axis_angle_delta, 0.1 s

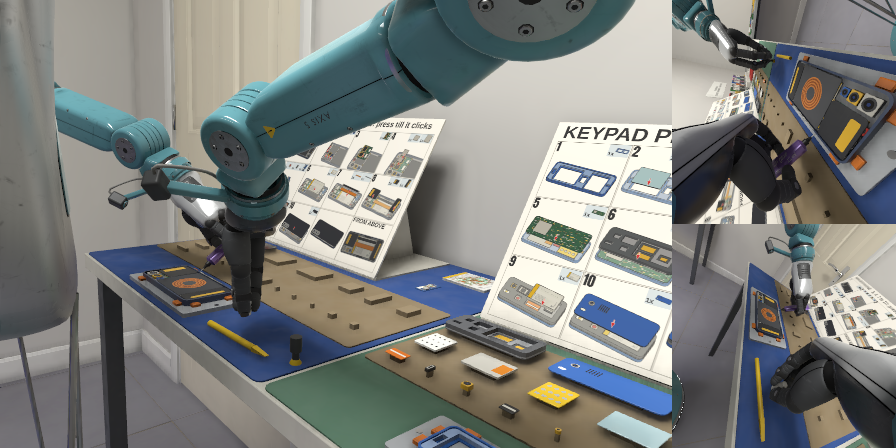R 320 -70 46, 0 0 -100, 58 82 0, 1, tips 16 39 124, 25 55 125, 6 55 125. L 429 180 38, 56 4 -82, -8 100 0, 8, tips 18 -30 107, 18 -62 108, 6 -45 63. Base. Camera 33 -585 252, 62 77 -19, 78 -62 4

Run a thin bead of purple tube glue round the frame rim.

right gripper: 0.0; thumb: 0.0 0.5 -0.1; index: -0.1 -0.3 -0.1; middle: 0.0 -0.4 -0.2
left position: 0.0 0.4 0.1; gripper: 0.0; thumb: 0.0 -0.6 -0.2; index: 0.1 0.7 -0.3; middle: 0.0 0.0 0.0
